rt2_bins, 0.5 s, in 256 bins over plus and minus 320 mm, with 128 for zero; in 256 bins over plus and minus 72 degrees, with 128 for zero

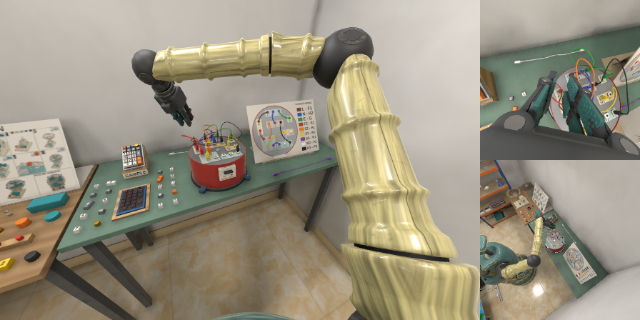R 810 -12 266, 50 -28 -82, -48 -88 1, 21. Base. Head -18 34. Camera 135 -27 493, 79 -26 -56, -31 -95 0

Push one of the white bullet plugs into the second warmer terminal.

0 171 148 114 140 149 89 207 128 128 128 128 128
